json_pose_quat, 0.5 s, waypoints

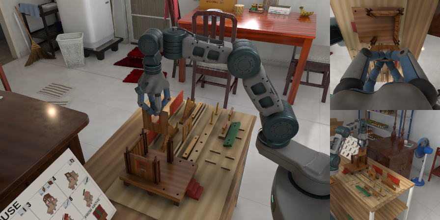R 634 11 310, 0 0 -100, 65 -76 0, 8, tips 0 -13 156, 13 0 156, 0 14 157, -14 0 157. Base. Camera 290 747 870, 31 -76 -57, -93 -37 -2
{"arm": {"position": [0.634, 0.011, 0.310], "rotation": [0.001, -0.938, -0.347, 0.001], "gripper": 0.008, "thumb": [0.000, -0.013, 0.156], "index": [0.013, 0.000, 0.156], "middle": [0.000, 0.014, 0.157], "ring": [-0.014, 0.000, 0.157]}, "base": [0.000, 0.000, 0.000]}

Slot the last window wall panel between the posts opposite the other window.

{"arm": {"position": [0.632, 0.012, 0.231], "rotation": [0.002, -0.938, -0.346, 0.000], "gripper": 0.000, "thumb": [0.000, -0.001, 0.150], "index": [-0.006, 0.000, 0.144], "middle": [0.000, -0.007, 0.144], "ring": [0.007, 0.000, 0.144]}}
